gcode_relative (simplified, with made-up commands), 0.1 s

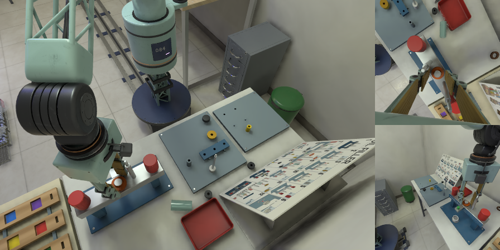R 840 -480 153, -1 0 -100, 77 -64 0, 54. Base. Camera 1126 -412 764, -48 28 -83, 50 86 0

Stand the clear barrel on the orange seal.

G91 G1 X-0.1 Y0.0 Z2.9
